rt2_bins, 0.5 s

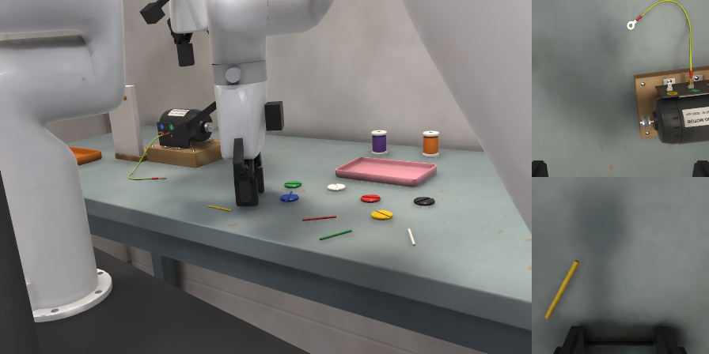R 335 264 825, 0 0 -100, 80 61 0, 50. L 433 469 998, 0 0 -100, 0 100 0, 89. Camera -162 -295 1049, 66 70 -28, 71 -70 -8

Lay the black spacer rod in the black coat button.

0 128 128 127 128 128 128 132 128 128 128 128 128 128 0
